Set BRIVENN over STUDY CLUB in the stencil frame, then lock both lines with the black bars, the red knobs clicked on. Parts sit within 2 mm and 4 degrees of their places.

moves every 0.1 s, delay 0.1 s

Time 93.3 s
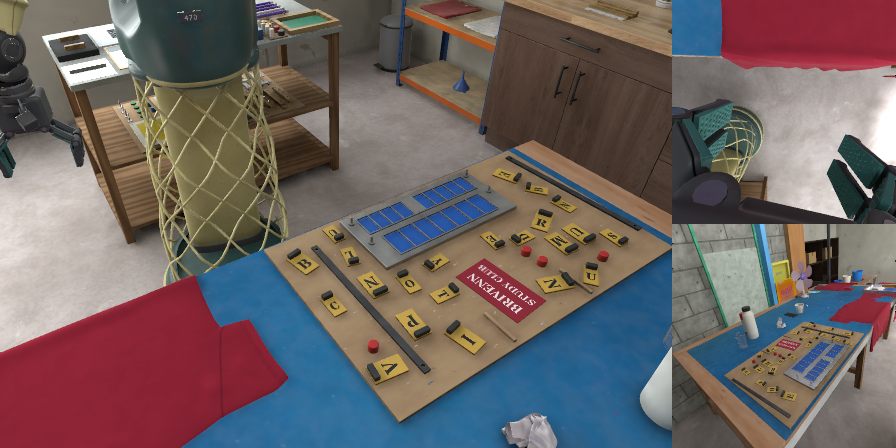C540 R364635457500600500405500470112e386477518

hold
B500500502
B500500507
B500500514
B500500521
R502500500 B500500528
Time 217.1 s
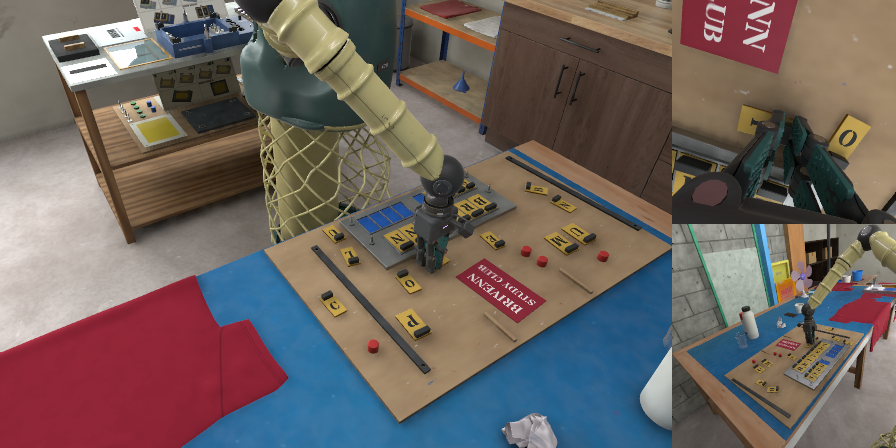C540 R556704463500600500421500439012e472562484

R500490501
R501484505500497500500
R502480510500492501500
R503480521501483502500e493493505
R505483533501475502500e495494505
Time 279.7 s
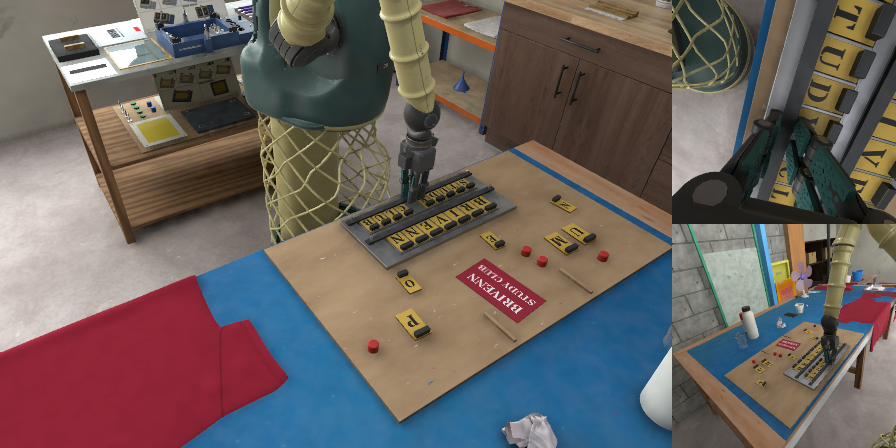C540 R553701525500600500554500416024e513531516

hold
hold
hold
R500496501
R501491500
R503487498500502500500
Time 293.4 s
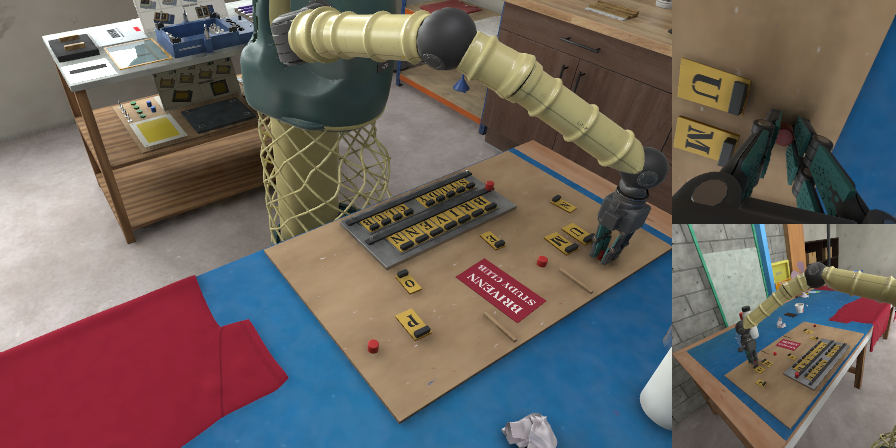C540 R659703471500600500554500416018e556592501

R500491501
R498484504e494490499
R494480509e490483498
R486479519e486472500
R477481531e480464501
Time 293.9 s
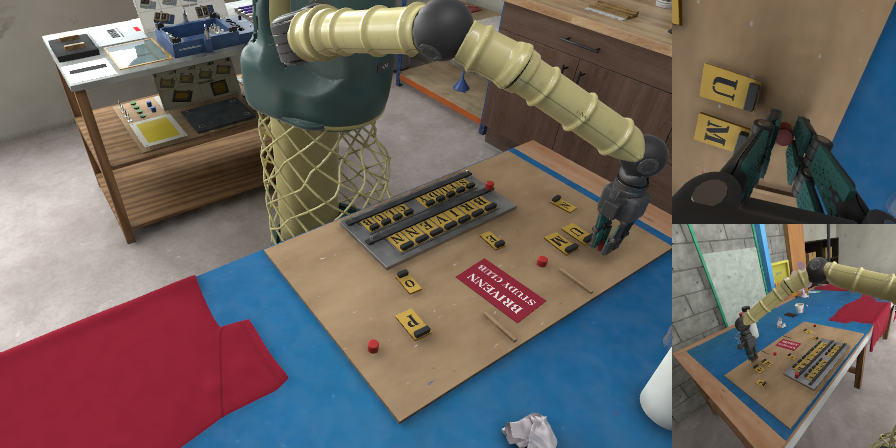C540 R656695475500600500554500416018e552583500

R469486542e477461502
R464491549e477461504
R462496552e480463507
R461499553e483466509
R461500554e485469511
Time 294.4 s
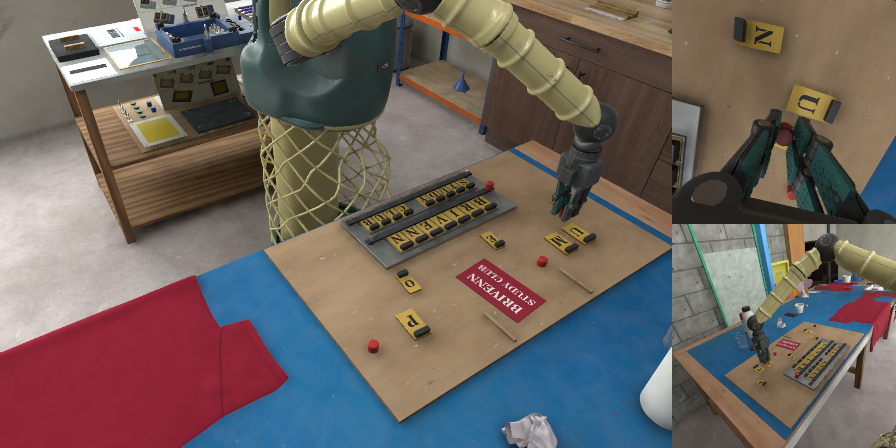C540 R635691504501600499554499416018e541561504

R460500554e488470514
R461499554e491470517
R461499553e493471519
R461500553e496473522
R461500553e499474525
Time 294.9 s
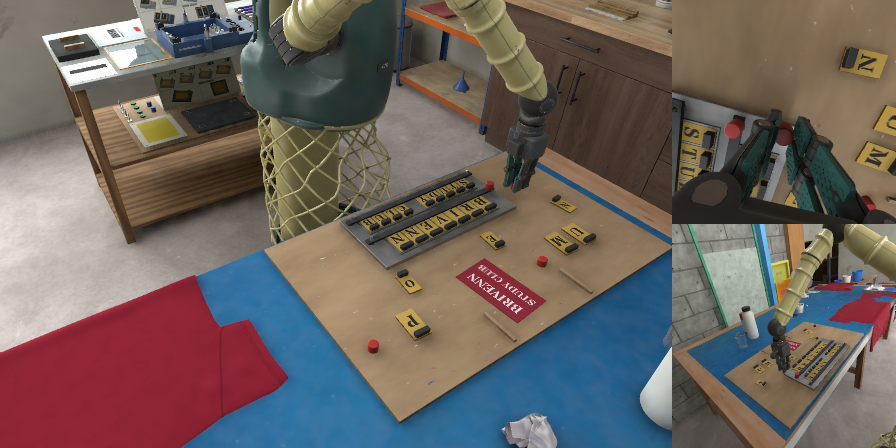C540 R615691530501600499554499416018e536544515

R463500551e501475527
R466500548e503478528
R473501537e505484523
R482503525e505490516
R491504513
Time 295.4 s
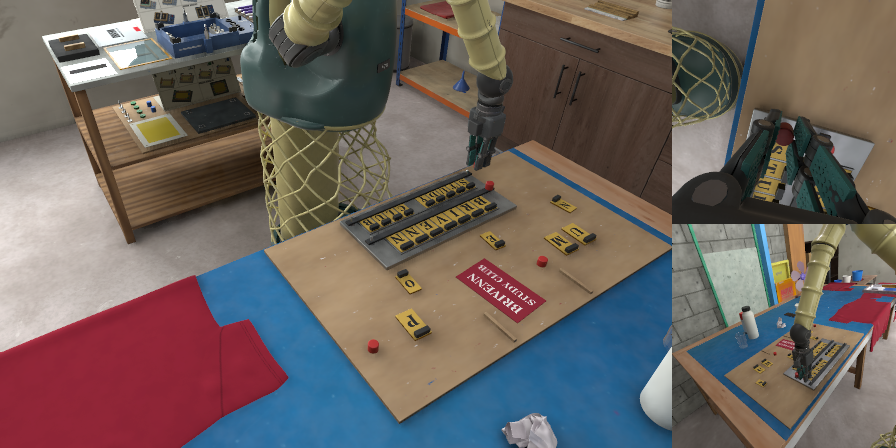C540 R598692553500600500554499416018e538533529

R497503504
R499501501
hold
hold
hold
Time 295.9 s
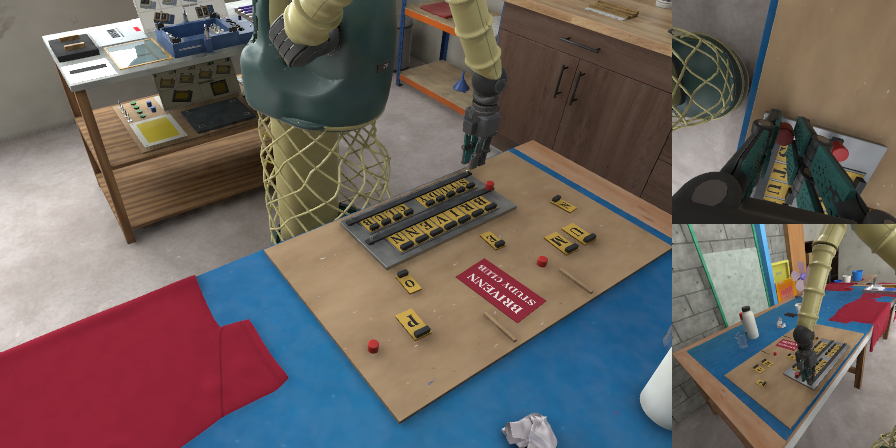C540 R597693553500600500554500416018e539533530

R495501499
R491502497
R491502497
R494503498
R498504499
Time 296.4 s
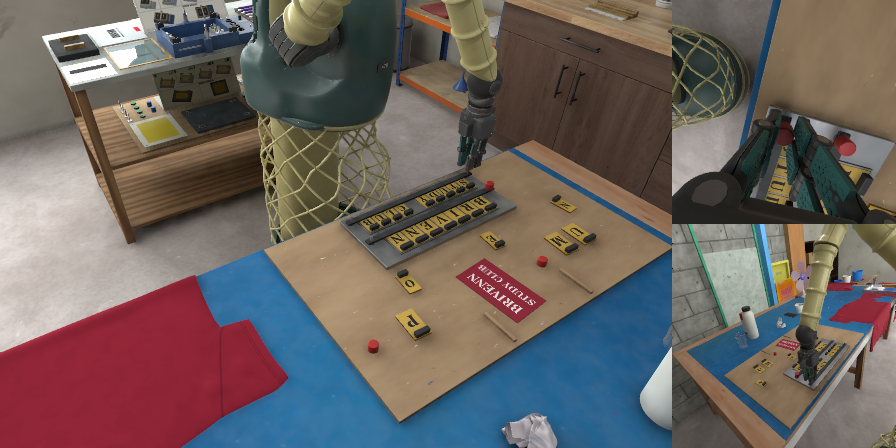C540 R594694552500600500554500416018e538533530

R500504500
R501504501
R501504502
R500504501
R500504500
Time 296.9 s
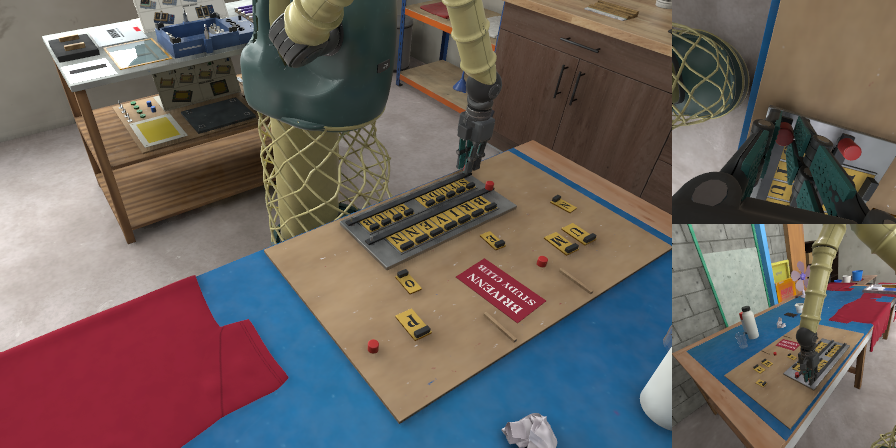C540 R594696552500600500554500416018e540534530

hold
hold
hold
R500502501
R500505501
R500507500
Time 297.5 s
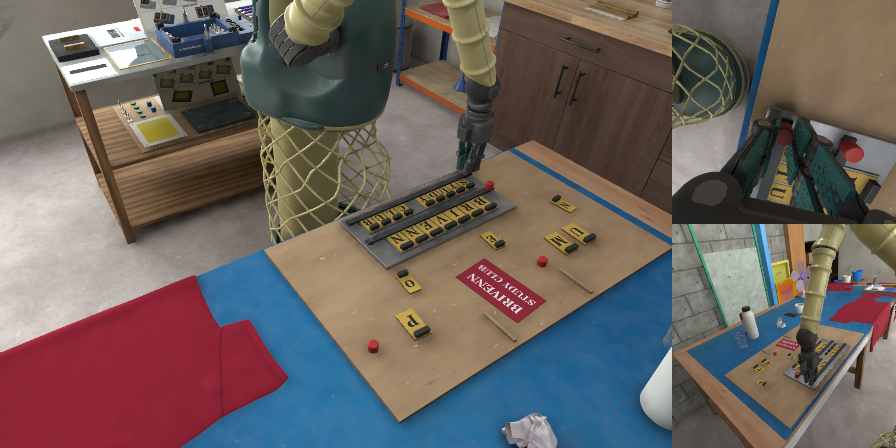C540 R594698552500600500554500416018e542534531

R500508500
hold
hold
R500503501
R500499501
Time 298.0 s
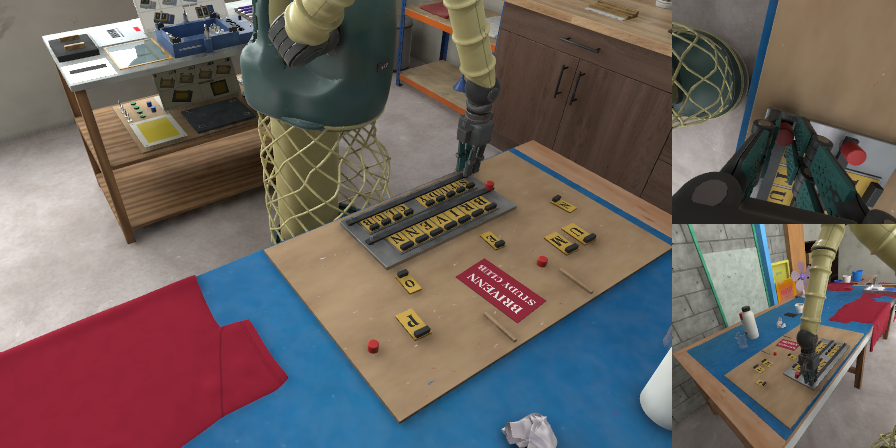C540 R594698552500600500554500416018e542534531

R500497501
R500496501
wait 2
R500498501
R500500501500500500512
hold
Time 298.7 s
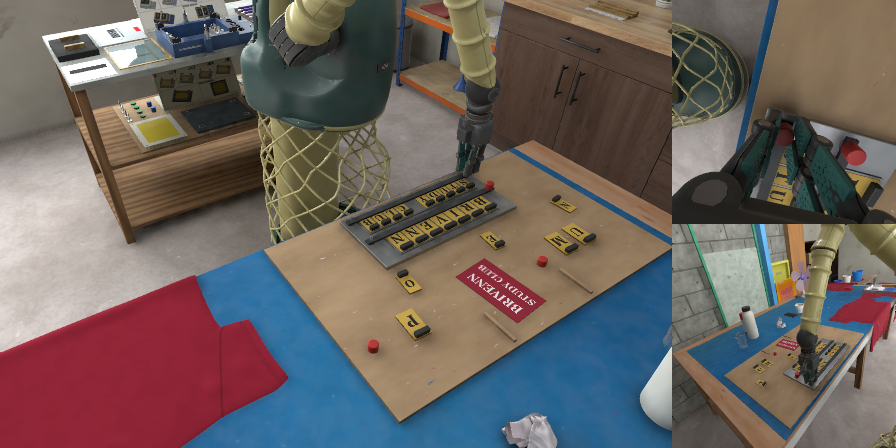C540 R594698552500600500554500416022e543534532

hold
hold
hold
R500500500
hold
hold
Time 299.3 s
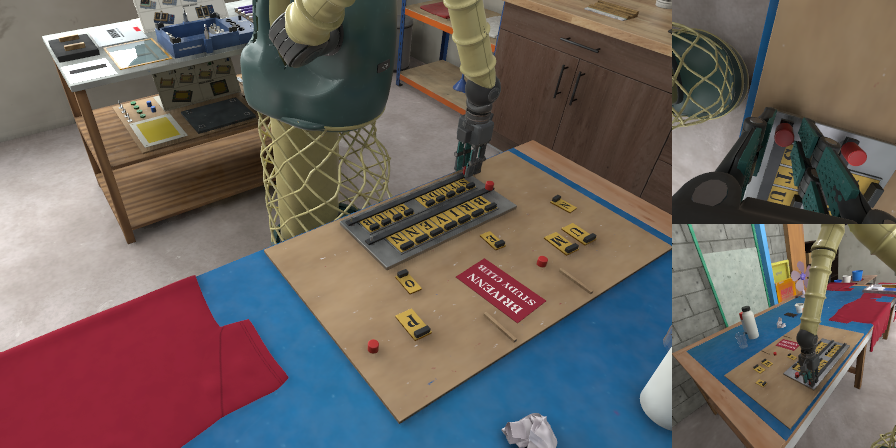C540 R594698552500600500554500416030e542534531

R500497500
R500493500
R501491498500501500500
R502490493500504500504
R506493481500510500500e488501487
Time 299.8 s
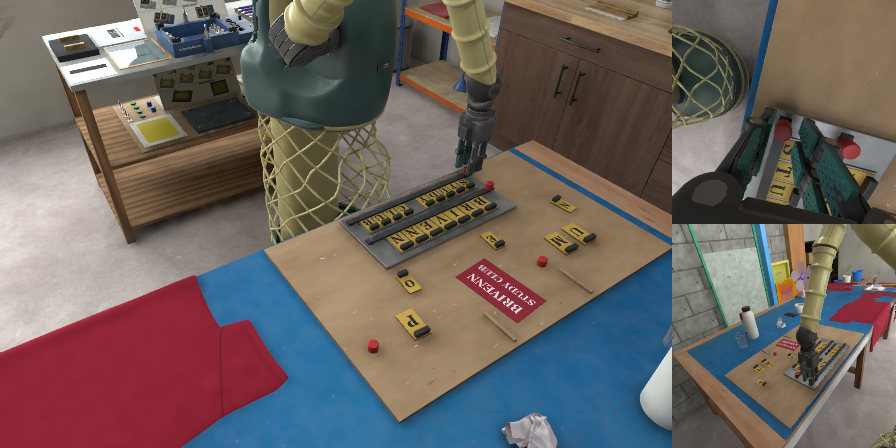C540 R595695551500600500552500415033e539533530

R510496468500516500500
R514499455500523500500
R518500445500529500500
R520500441500531500500
R519500439500532500500e498514483
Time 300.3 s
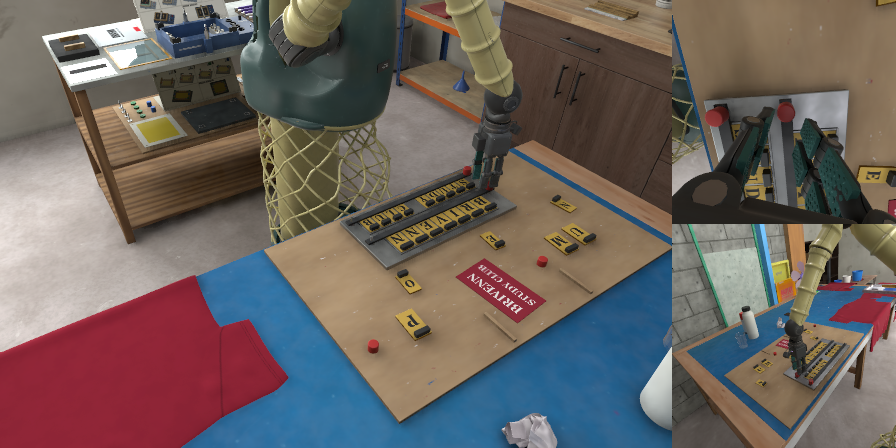C540 R604694522500600501502501400034e534538520

R519501438499532500500e500515484
R520500438499532500500
R520500439499532500500
R520500439499532500500
R519500440499531500500
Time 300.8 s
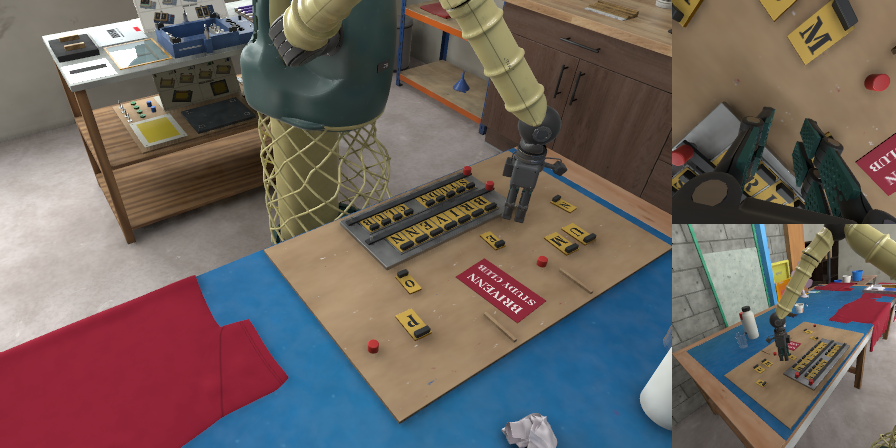C540 R615694488500600501444501417034e536547512

R519501441499530500500e513521491
R517502450499526500500e512521491
R513504461499521500500
R508504476499513499500
R504503489499506499500
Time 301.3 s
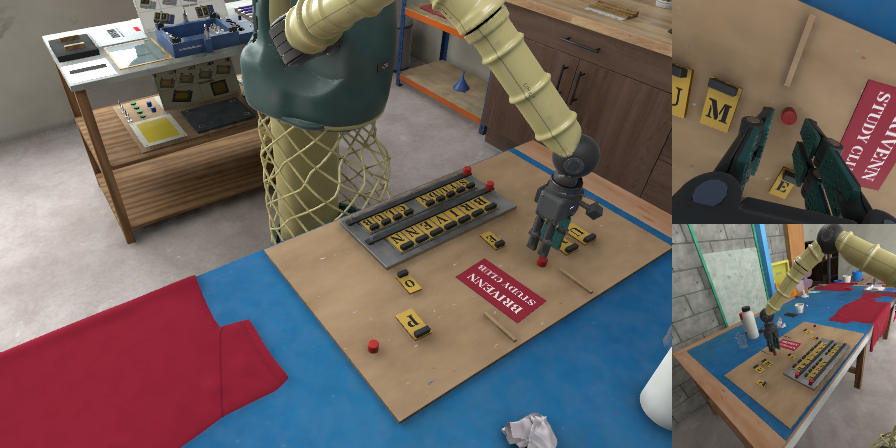C540 R622695467500600501417501444034e542558507

R501501496499502500500
hold
R501500501499500500500
hold
R500500501
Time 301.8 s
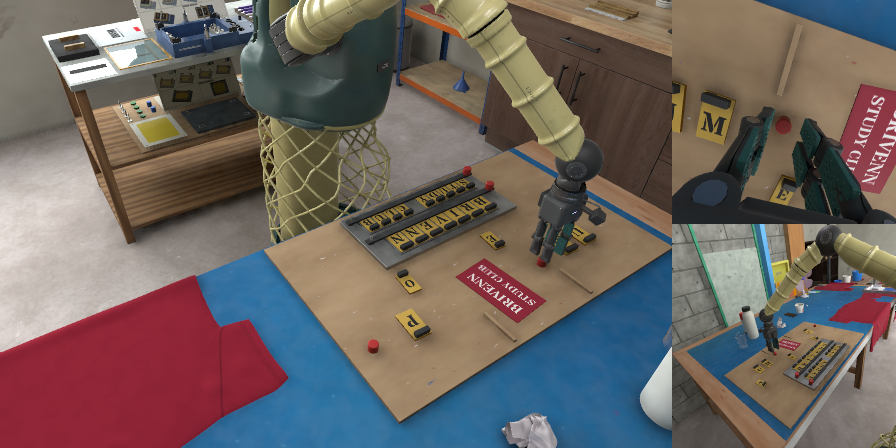C540 R622696466500600500416500446034e543558508

R500505501
R500510501
R500514501
R500515500
R500513500
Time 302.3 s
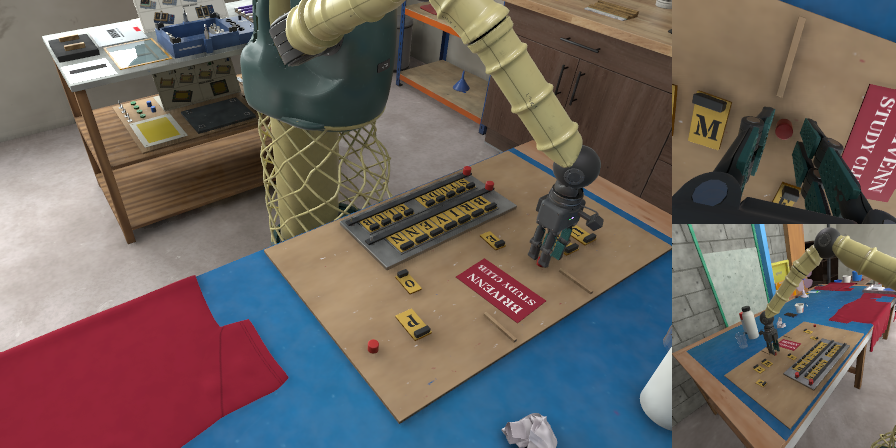C540 R622702466500600500416500446034e545562507

R500508500
R500503501
hold
hold
R500500500500500500466
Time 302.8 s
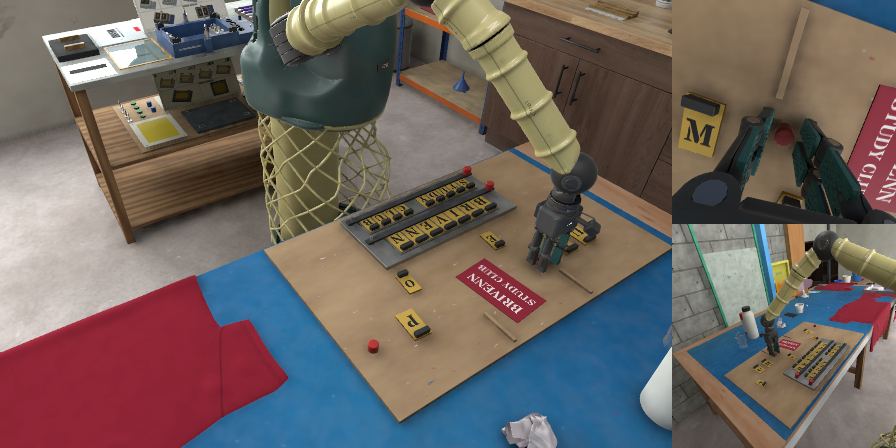C540 R622703466500600500416500446034e546563507

hold
hold
hold
hold
hold
R500496500
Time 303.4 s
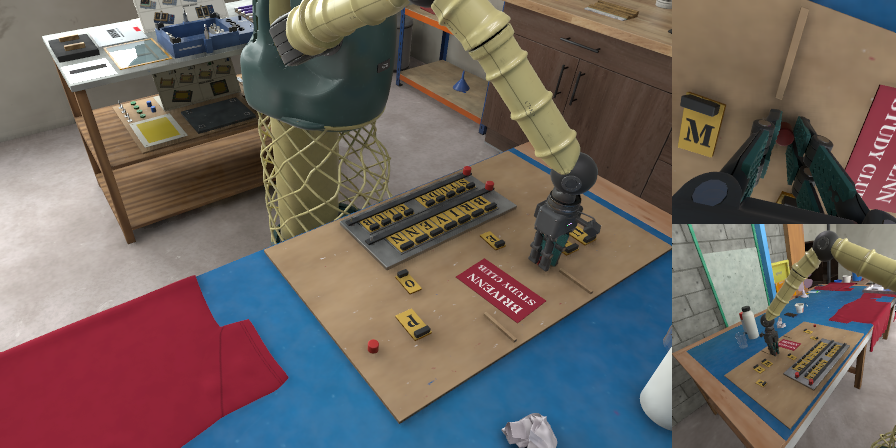C540 R622703466500600500416500446018e546563506

R500491500
R496484501500502500500
R490480502500504500500
R477479504500510500500
R462481506500517500500
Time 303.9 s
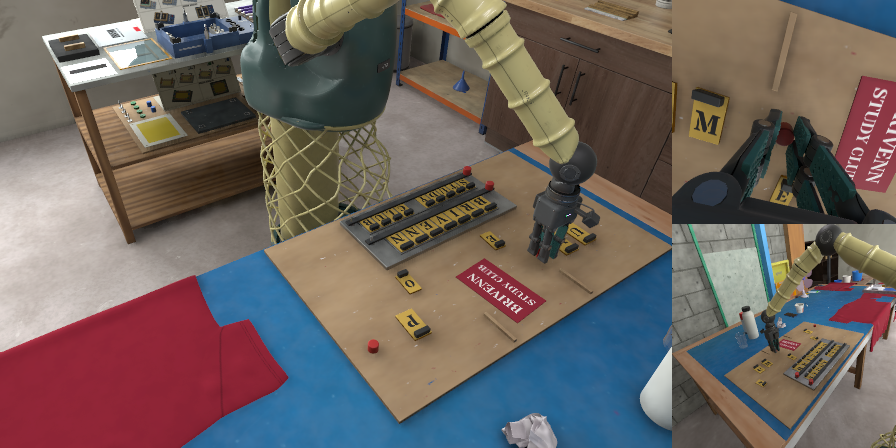C540 R617695466500600500412500453018e541555509

R449486508500522500500e474467510
R440491509501526501500
R436496509501528501500
R435499509500529501500
R435500510500529501500
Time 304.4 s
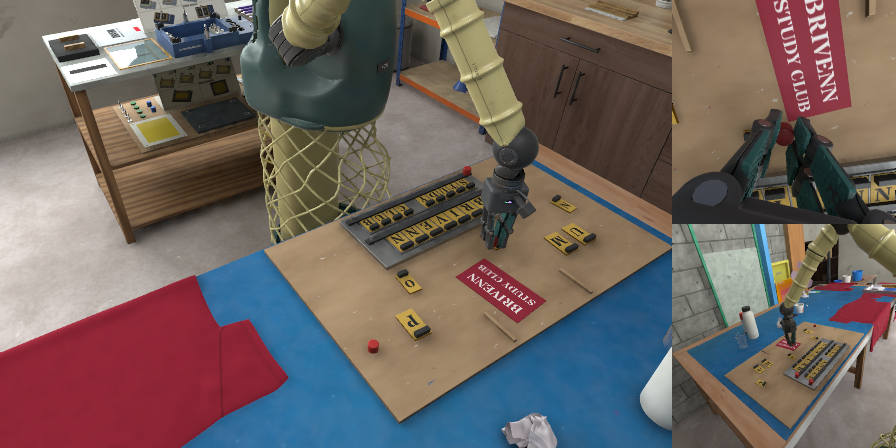C540 R585691471501600499400501500018e528538516

R435500510501529501500
R435500509501529501500
R435500509500528501500e479483508
R436499509500528501500e478485507
R436499509500529501500e479487507
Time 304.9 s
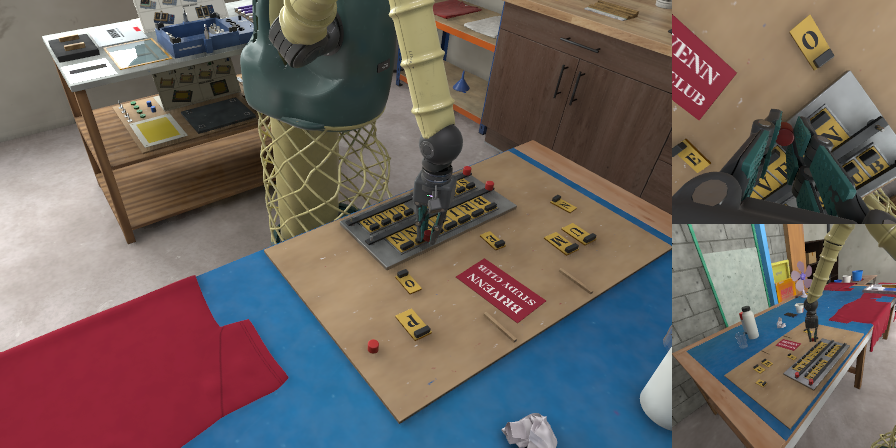C540 R549691476501600500415501553018e515527521

R438500509501528501500
R443500508501525501500
R456501506500519501500
R470503505500513502500
R485503502500507502500
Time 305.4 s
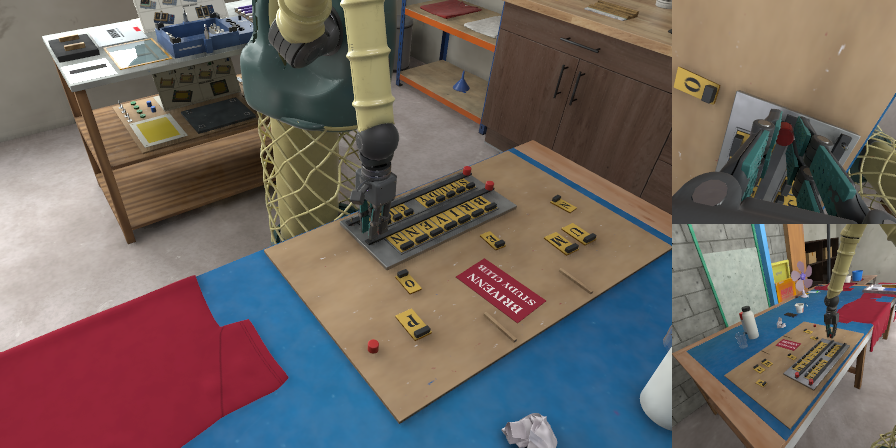C540 R522692480501600500444500583018e505523522

R495503500
hold
hold
hold
hold
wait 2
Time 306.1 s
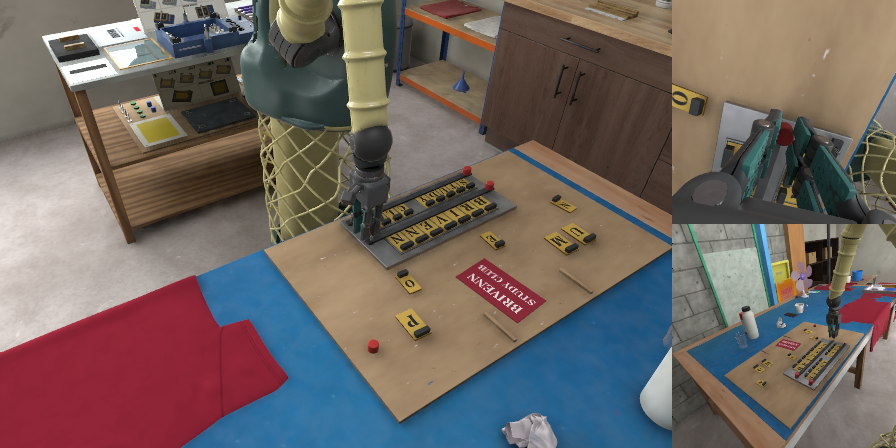C540 R520693480500600500445500584018e505524521

R501500501
hold
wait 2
R505500503
R509501505
R509502505
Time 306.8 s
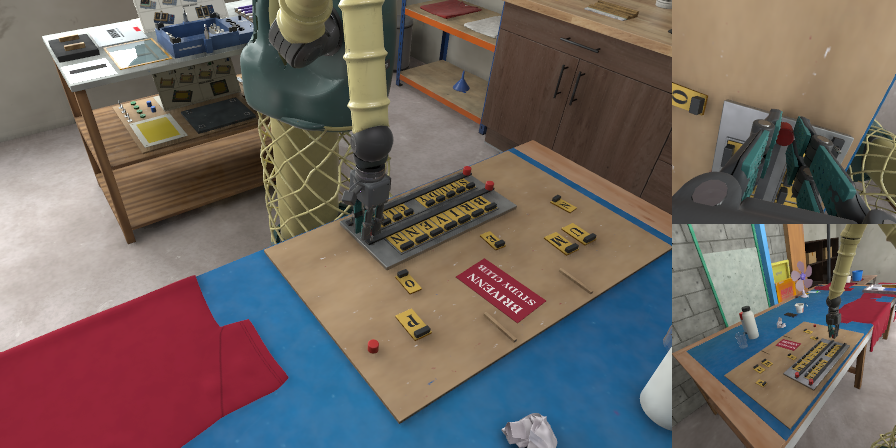C540 R522693480500600500445500584018e507524522

R507502503
R503503501
R500504500
R499504500
R499504499
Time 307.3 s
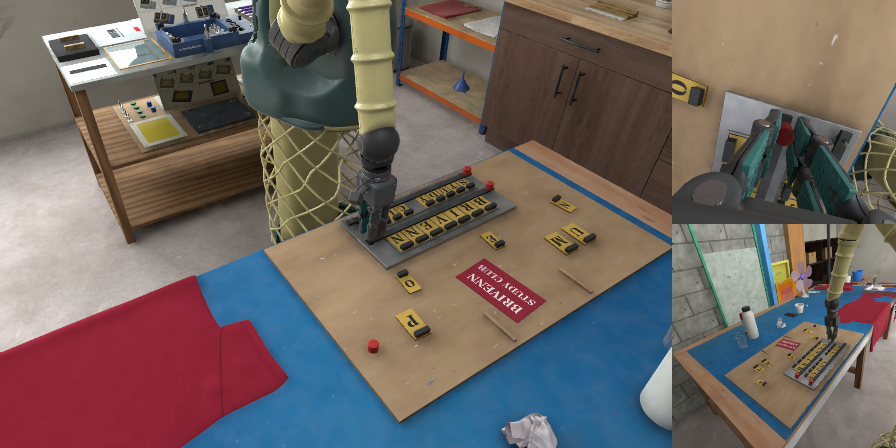C540 R524695481500600500445500584018e509525521

R500504500
R501504501
hold
hold
hold
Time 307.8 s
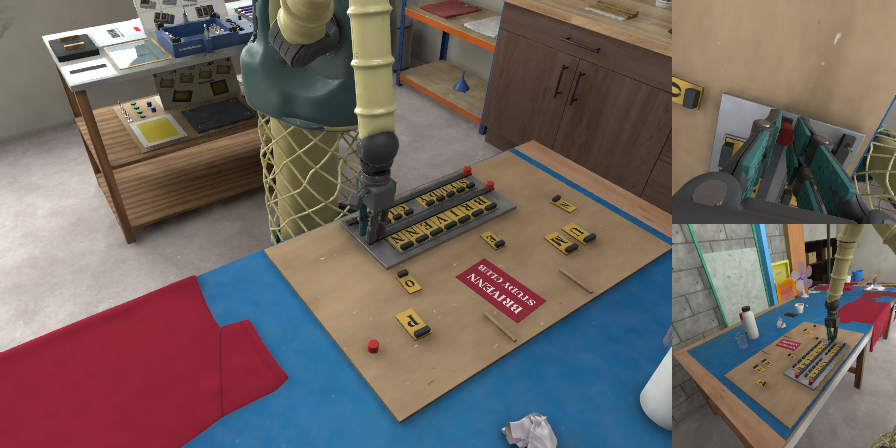C540 R524697481500600500445500584018e510526520

R500502500
R500505500
R500507500
R500507500
R501507500
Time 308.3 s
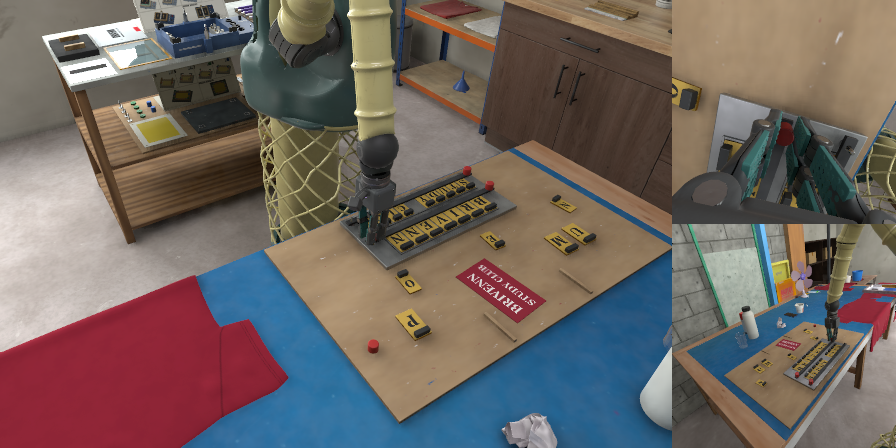C540 R524698481500600500445500584018e510527518

R501506500
R500502500
R500498500500501499500
R500496500
R501495500
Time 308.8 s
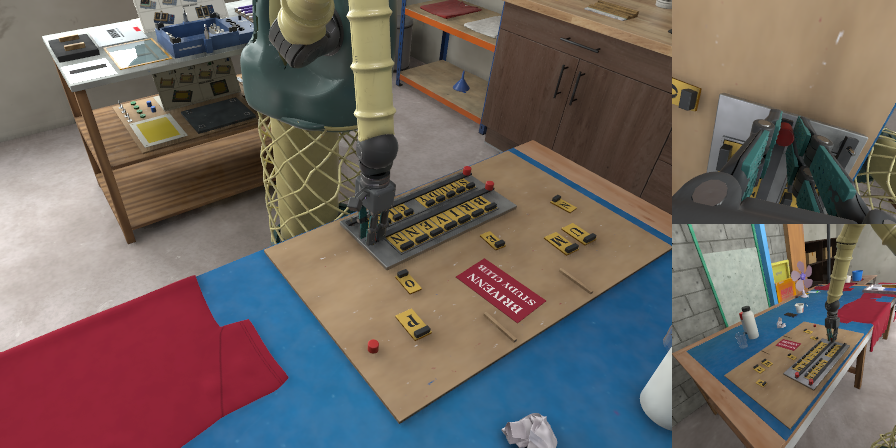C540 R524698481500600500446500584018e509527518

hold
hold
R501497500
R501499500500500500512
R501500500
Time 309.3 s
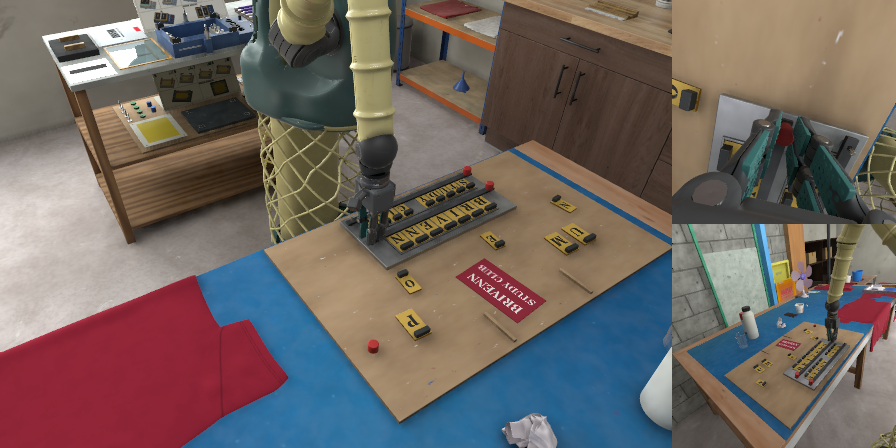C540 R524698481500600500446500584023e509527518

hold
R500500501
hold
hold
hold
R500497500
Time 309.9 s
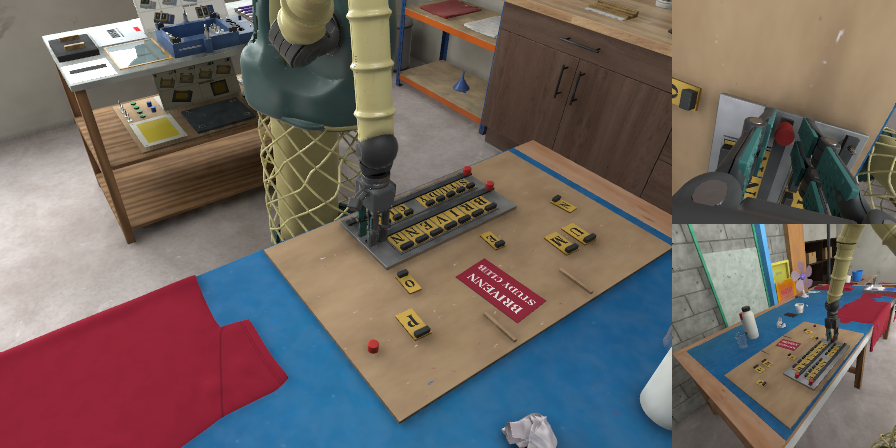C540 R524698481500600500446500584030e510527518

R500493500
R500490498
R499490494500500500504
R499493482
R499496468e492505490
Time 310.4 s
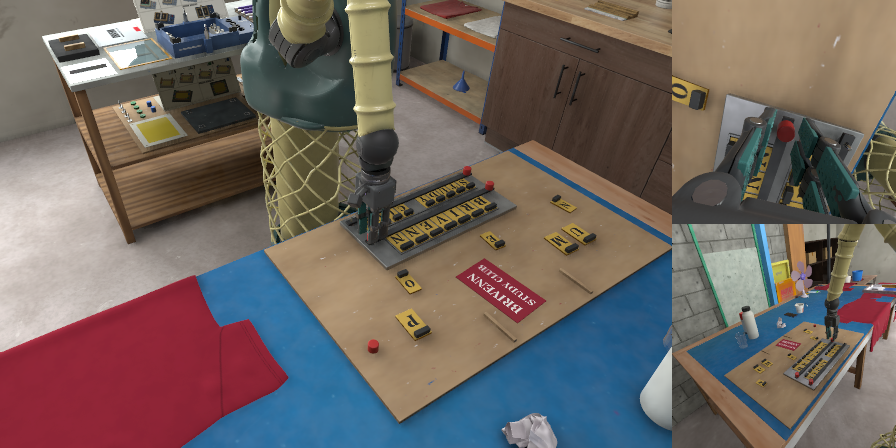C540 R524694477500600500446500584034e507525520

R498499453e490511482
R497500443e491516477
R497500438e492520476
R497500437e492522475
R497500437e493524475
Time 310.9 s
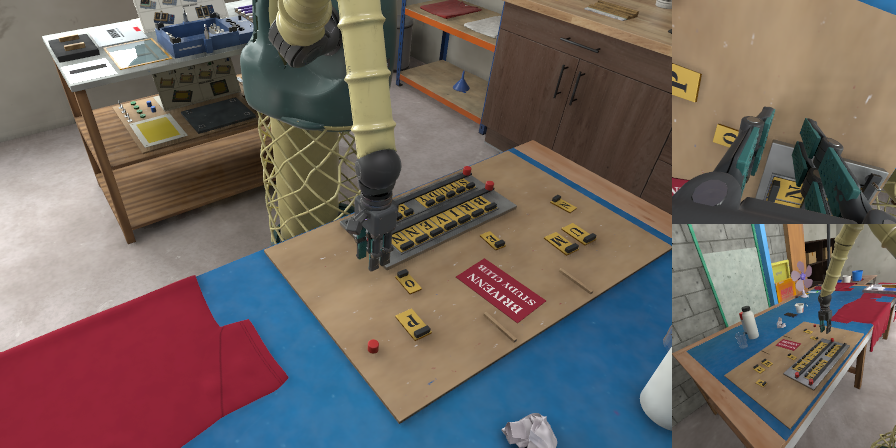C540 R522694446500600501446499584034e502535507

R497500436e493525475
R497500437e494528474
R498500440e495529475
R499502448e497527479
R499504459e498524483
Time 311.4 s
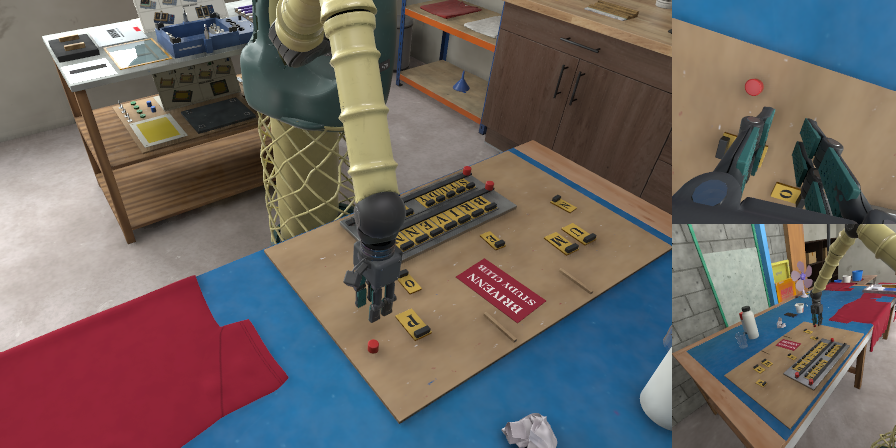C540 R521694413500600501446499584034e499551493

R499504475e499516489
R500502489e500508495
R500501498e500502499
R501499500
R501499501499500500500
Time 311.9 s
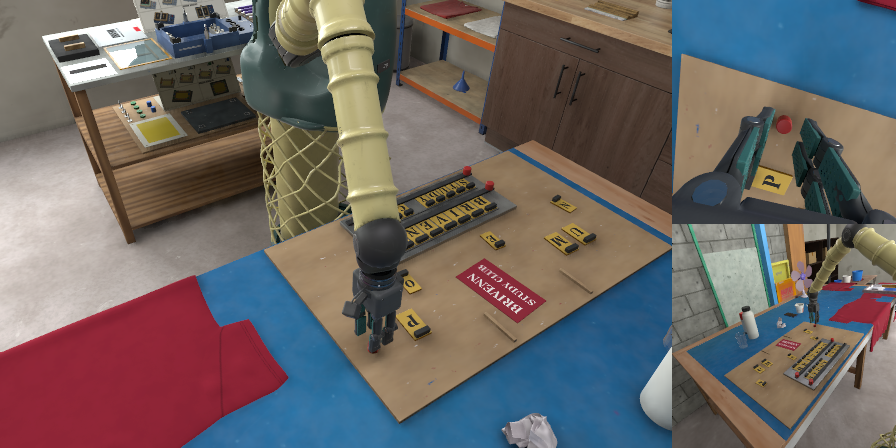C540 R521695406500600501446500584034e499556490

hold
hold
hold
hold
R500505500
R500511501
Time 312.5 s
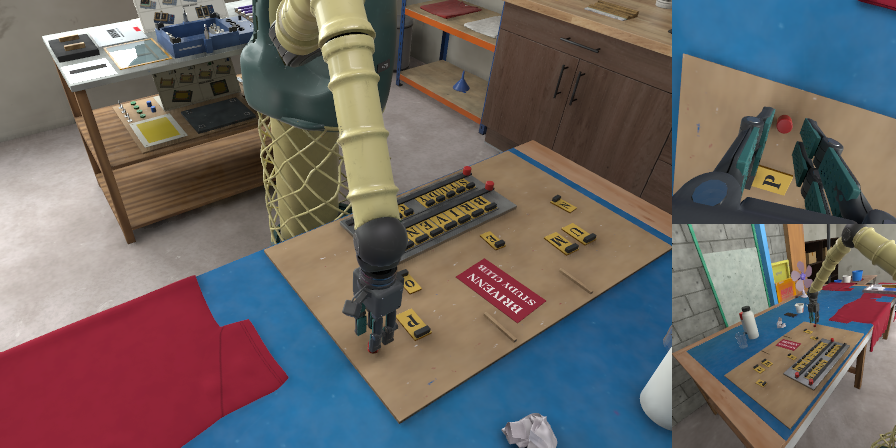C540 R521696406500600500446500584034e500556490

R500514501
R500514501
R500512501
R500508501
hold
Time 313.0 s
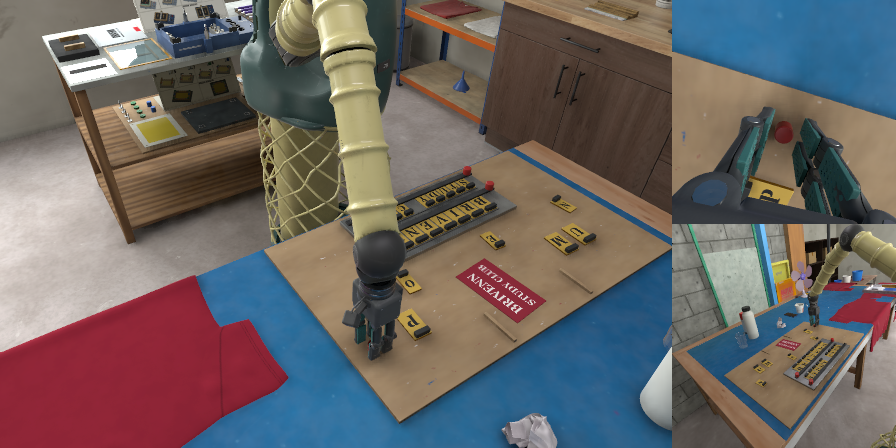C540 R521703406500600500446500584034e500560488

hold
R500499500500500500466
hold
hold
hold
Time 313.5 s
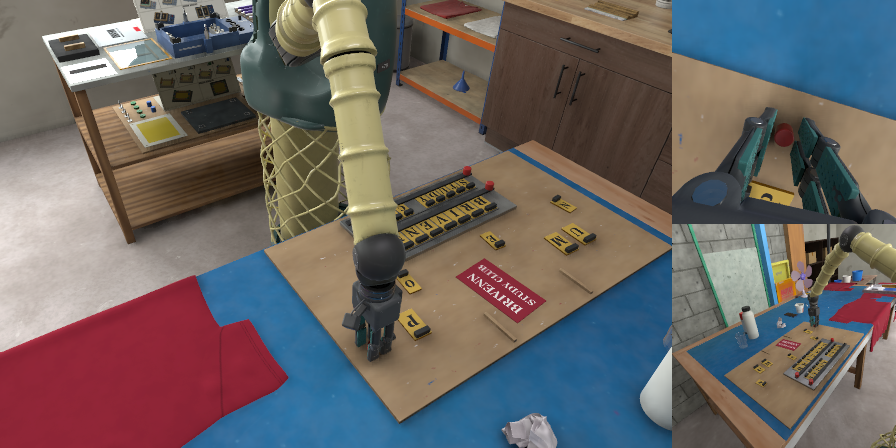C540 R521704406500600500446500584019e500560487

hold
hold
R500495501
R500489502
R500483505
R499479512
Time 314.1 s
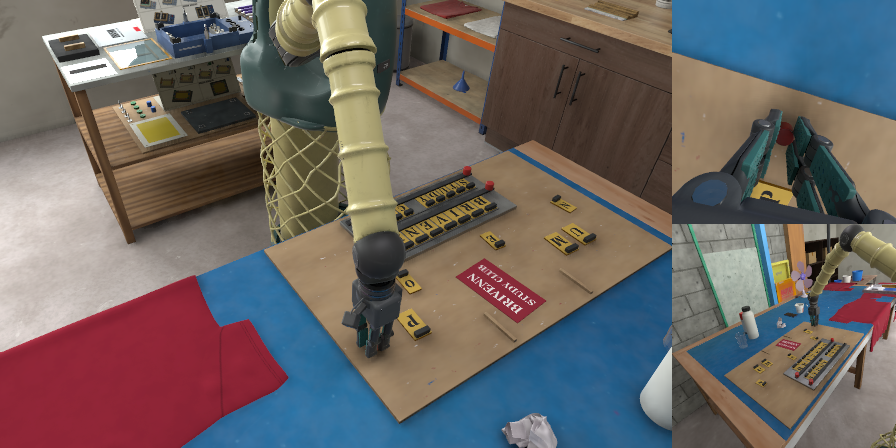C540 R521701406500600500446500584018e500557489

R497479527
R496480542e494466523
R494486555e494464526
R493492564e497466528
R492497567e499469528
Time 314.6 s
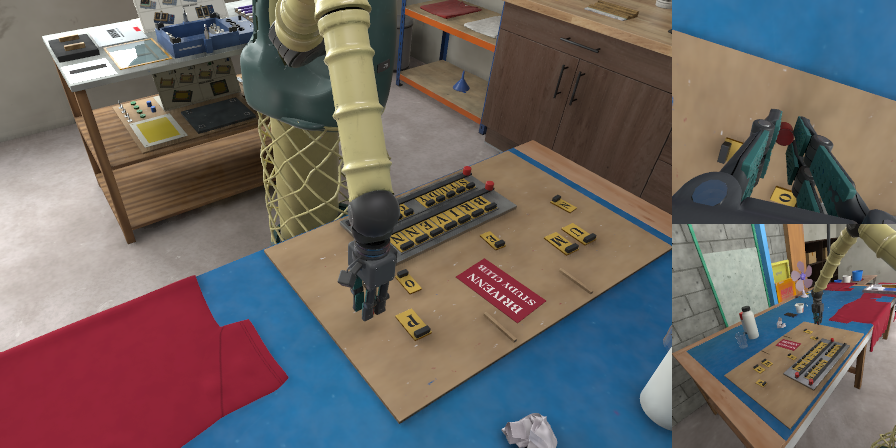C540 R517691431501600499446501584018e497539502

R492499567e500472526
R492499567e500475526
R492500568e501477526
R492500568e501479525
R492499567e502480524
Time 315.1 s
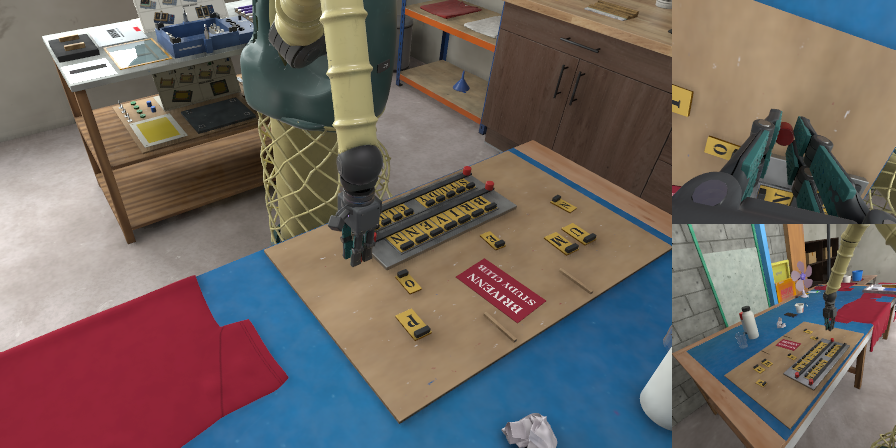C540 R513691468500600499446501584018e497525517

R492499565e502483522
R493500560e502486519
R495502548
R496503533
R498503517
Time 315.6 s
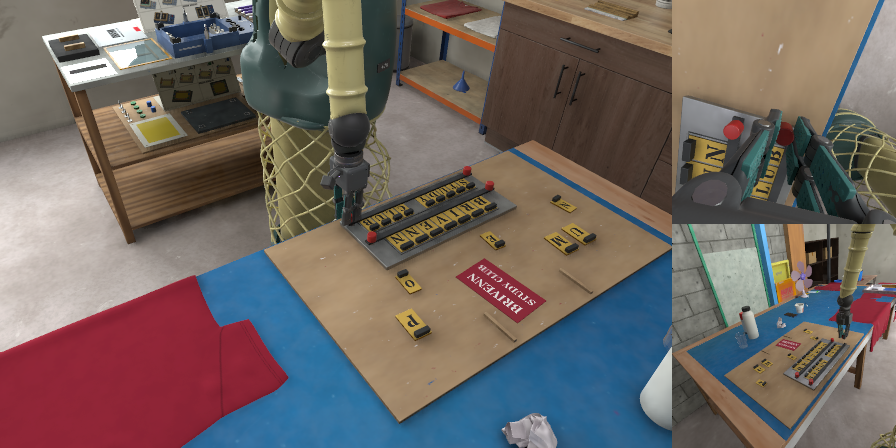C540 R509692495500600499446501584018e499519526

R499503507
R500502502
hold
hold
hold
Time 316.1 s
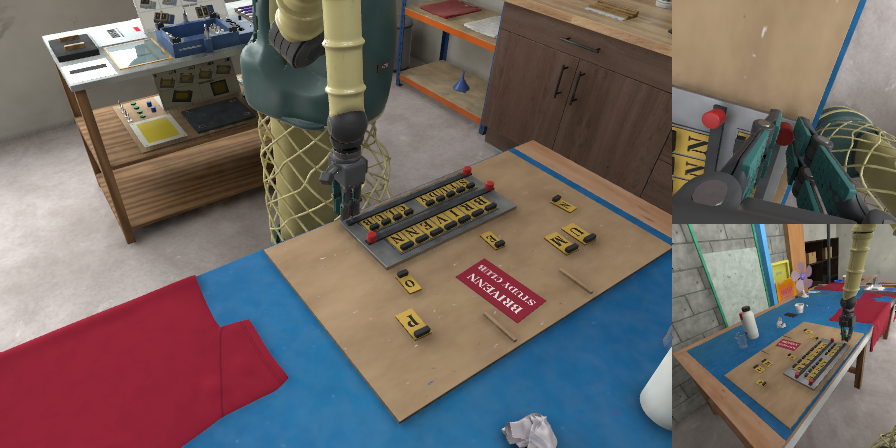C540 R509693498500600500446500584018e499519526

R505500503
R510501505
R510502505
R507503503
R503504501
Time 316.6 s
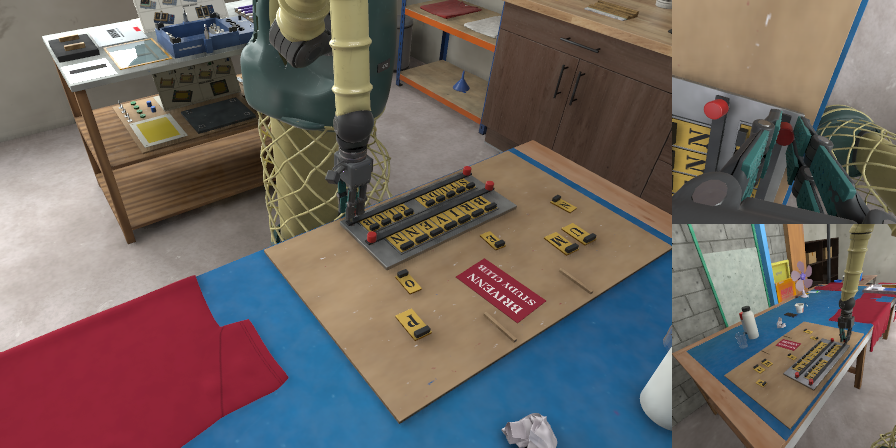C540 R512694500500600500446500584018e503520526

R500504500
R499504500
R498504499
R499504500
R500504501
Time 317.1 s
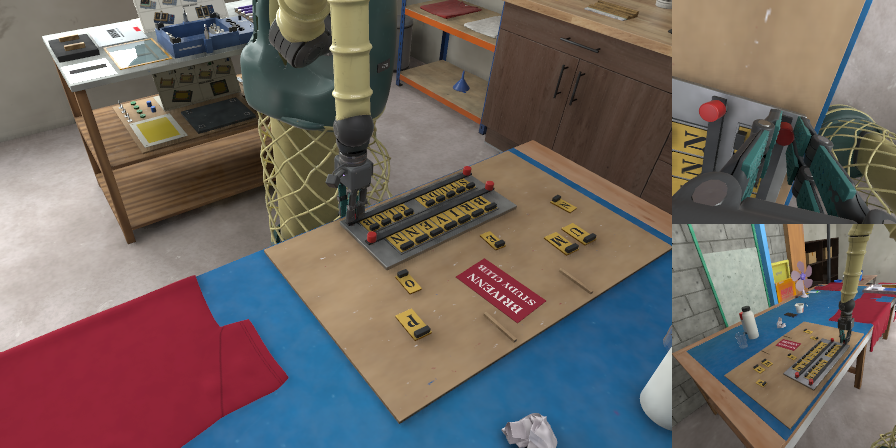C540 R512696499500600500446500584018e503521523

hold
R501500500
hold
hold
R500502500
R500505500
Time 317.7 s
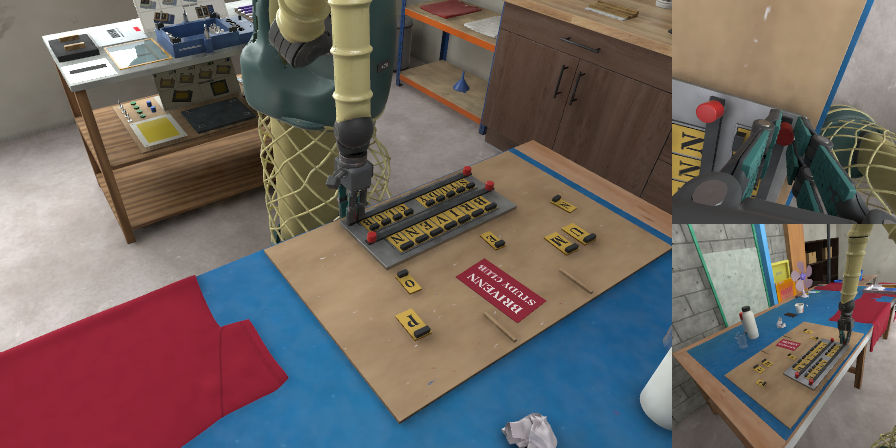C540 R512697499500600500446500584018e504522522

R500507500
R500507500
R500507500
hold
R500503500
